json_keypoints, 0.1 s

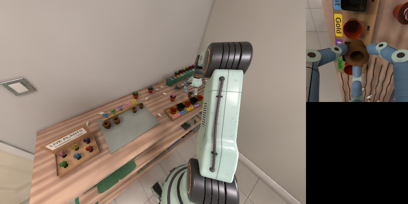R 379 -416 1006, 0 0 -100, 87 -48 0, 37, tips 0 -26 147, 23 13 146, -23 13 146. Base. Head -33 46. Camera 39 166 1534, 58 -38 -72, -55 -84 0
{"arm": {"points": [379.3, -415.9, 1125.6, 354.2, -401.8, 1005.7, 404.1, -429.4, 1005.5], "thumb": [0.0, -26.4, 146.6], "index": [23.0, 13.2, 146.1], "middle": [-23.0, 13.4, 146.1]}, "base": [0.0, 0.0, 0.000], "head": [-0.582, 0.807]}

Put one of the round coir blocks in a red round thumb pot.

{"arm": {"points": [370.9, -468.8, 1124.6, 352.4, -459.1, 1004.6, 389.2, -479.5, 1004.7], "thumb": [0.0, -22.6, 145.0], "index": [17.4, 9.4, 144.3], "middle": [-17.4, 9.7, 144.2]}, "base": [-0.1, 0.0, 0.000]}
